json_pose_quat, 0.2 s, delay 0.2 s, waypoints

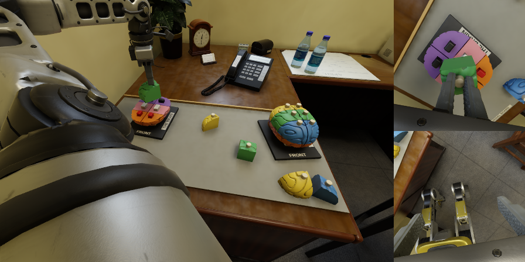R 299 -165 1103, 0 0 -100, 0 -100 0, 110. L 274 607 942, 0 1 -100, -39 -92 0, 14. Base. Head 54 45. Camera 87 66 1231, 41 58 -71, 81 -58 0
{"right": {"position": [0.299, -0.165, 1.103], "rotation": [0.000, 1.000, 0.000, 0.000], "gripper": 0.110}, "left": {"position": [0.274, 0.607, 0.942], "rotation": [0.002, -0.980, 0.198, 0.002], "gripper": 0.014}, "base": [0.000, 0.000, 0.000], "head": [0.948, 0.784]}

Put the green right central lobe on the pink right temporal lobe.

{"right": {"position": [0.299, -0.164, 1.103]}, "left": {"position": [0.250, 0.618, 0.932], "rotation": [0.003, -0.895, 0.446, 0.000], "gripper": 0.000}}
